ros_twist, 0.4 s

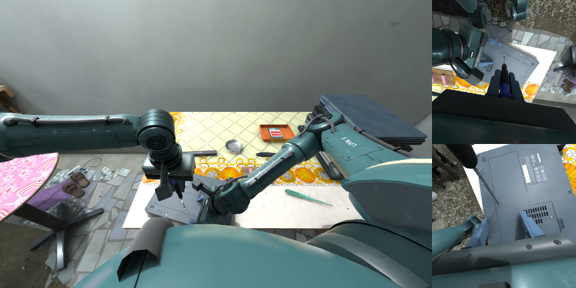R 316 -34 39, 33 47 -82, 82 -57 1, 66. L 339 2 192, 0 0 -100, 39 92 0, 17. Base. Head -20 45. Camera 105 -28 573, 67 -24 -71, -34 -94 0

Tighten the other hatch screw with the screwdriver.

right_twist: {linear: {x: 0.000, y: 0.000, z: 0.000}, angular: {x: 0.00, y: 0.00, z: 0.00}}
right_gripper: {position: 0.066}
left_twist: {linear: {x: -0.002, y: 0.008, z: -0.001}, angular: {x: 0.00, y: -0.01, z: 2.21}}
left_gripper: {position: 0.000}
cmd_vel: {linear: {x: 0.000, y: 0.000}, angular: {z: 0.000}}
head: {pan: 0.00, tilt: 0.00}
